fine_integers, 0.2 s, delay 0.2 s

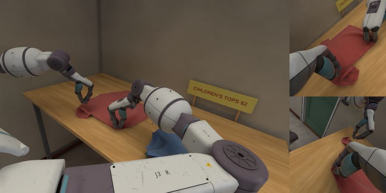R 659 -65 822, 0 0 -100, -11 99 0, 0, tips 21 44 154, 34 62 155, 5 59 153. L 669 180 878, -11 2 -99, -93 36 11, 0, tips 19 -51 152, 30 -65 154, 6 -64 155. Base. Camera 126 -459 1321, 81 38 -44, 47 -88 9
65883,-6498,82165,-1775,31334,51,0,2145,4354,15376,3360,6178,15482,542,5895,15331,66939,17999,87849,17301,-25218,-1231,0,1940,-5124,15197,3016,-6455,15427,606,-6413,15460,0,0,0

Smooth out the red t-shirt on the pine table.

65727,-7090,81861,-1065,31374,105,3852,2104,2198,15359,3098,9263,15507,541,9040,15619,66982,18010,87810,17297,-25214,-1230,44,2022,-5168,15178,3074,-6414,15437,613,-6352,15436,16,-21,1
